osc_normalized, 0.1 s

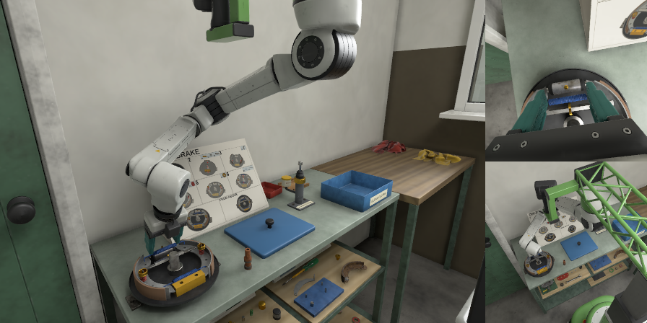R 580 324 888, 43 0 -90, 1 -100 0, 65. Base. Camera -78 554 1313, 76 -59 -29, -62 -78 -3

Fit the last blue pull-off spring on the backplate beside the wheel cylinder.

[0.000, 0.000, 0.000, 0.000, 0.000, 0.000, -0.17, 0.000, 0.000, 0.000]
